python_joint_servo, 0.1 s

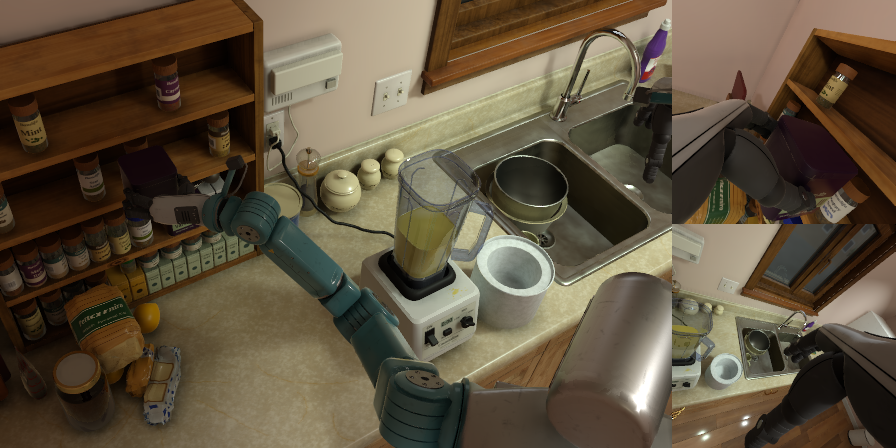R joints 162 -13 -108 25 -53 109 -141, 347 12 769, 0 0 -100, 100 0 0, 96, tips 15 -12 123, 21 106 124, 4 106 125. L joints 56 16 54 102 -45 -59 73, 354 764 467, 68 67 -31, 70 -71 0, 77, tips 14 -2 124, 21 -94 126, 4 -94 125. Torso joints 490. Camera -484 308 1391, 67 10 -74, 22 -97 7
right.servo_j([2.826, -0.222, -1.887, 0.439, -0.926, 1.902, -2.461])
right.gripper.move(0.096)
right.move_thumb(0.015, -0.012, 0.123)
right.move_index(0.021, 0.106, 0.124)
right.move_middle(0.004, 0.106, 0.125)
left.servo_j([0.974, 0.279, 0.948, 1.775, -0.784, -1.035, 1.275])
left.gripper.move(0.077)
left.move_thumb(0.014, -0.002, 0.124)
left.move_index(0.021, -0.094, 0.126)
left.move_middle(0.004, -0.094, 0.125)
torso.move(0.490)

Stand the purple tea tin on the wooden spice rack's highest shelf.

right.servo_j([2.830, -0.204, -1.884, 0.479, -0.923, 1.889, -2.443])
left.servo_j([1.085, 0.358, 0.880, 1.744, -0.808, -1.121, 1.224])
left.gripper.move(0.062)
left.move_thumb(0.018, -0.042, 0.120)
left.move_index(0.020, -0.071, 0.127)
left.move_middle(0.004, -0.081, 0.124)
torso.move(0.492)
